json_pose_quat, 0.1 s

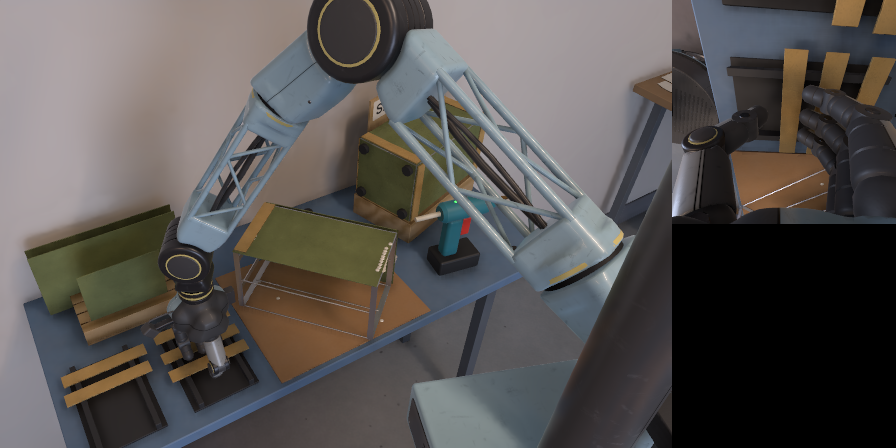R 489 508 44, 1 0 -100, 93 36 0, 38, tips 0 -32 176, 30 29 178, 0 29 178, -30 30 178. Base. Camera -243 426 986, 74 -16 -65, -19 -98 3
{"arm": {"position": [0.489, 0.508, 0.044], "rotation": [0.003, 0.565, 0.825, 0.000], "gripper": 0.038, "thumb": [0.000, -0.032, 0.176], "index": [0.030, 0.029, 0.178], "middle": [0.000, 0.029, 0.178], "ring": [-0.030, 0.030, 0.178]}, "base": [0.000, 0.000, 0.000]}

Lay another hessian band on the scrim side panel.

{"arm": {"position": [0.488, 0.507, 0.034], "rotation": [0.003, 0.569, 0.823, 0.000], "gripper": 0.035, "thumb": [0.000, -0.029, 0.176], "index": [0.030, 0.028, 0.178], "middle": [0.000, 0.028, 0.178], "ring": [-0.030, 0.029, 0.178]}}
